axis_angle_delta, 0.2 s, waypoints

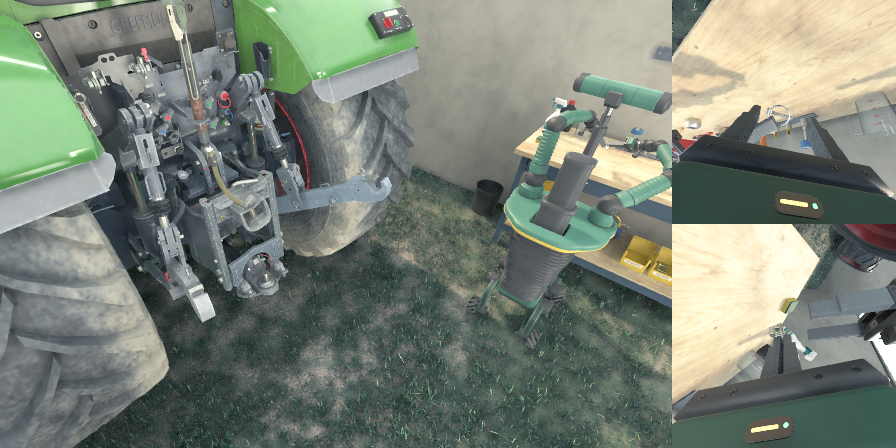R 636 -29 154, 25 90 -36, -64 43 64, 3. L 601 28 172, 60 -37 -71, 68 71 21, 76. Base. Camera -2114 -213 1249, 57 53 -63, 68 -73 0

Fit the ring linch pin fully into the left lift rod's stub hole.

right position: -0.7 -1.0 1.0; rotation: -0.60 -0.80 0.04 16.4; gripper: 0.0
left position: -4.0 5.8 -1.0; rotation: -0.67 0.36 0.65 15.1; gripper: 7.0
base: 0.0 0.0 0.0
